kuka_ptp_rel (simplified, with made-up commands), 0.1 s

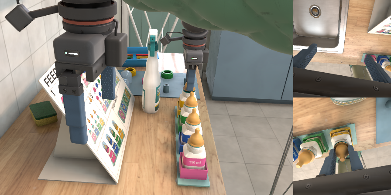R joints 78 29 -102 125 -109 81 -90, 520 27 1028, 0 0 -100, 15 -99 0, 28. L joints 69 81 -68 115 87 -92 34, 633 526 1207, 0 0 -100, 0 -100 0, 110. Torso joints 886. Base. Camera 492 874 1430, 17 -86 -48, -98 -20 2

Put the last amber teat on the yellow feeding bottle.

R: PTP_REL {A1 -0.04, A2 0.02, A3 -0.08, A4 0.03, A5 -0.07, A6 -0.03, A7 -0.14}
R: GRIP(43.9)
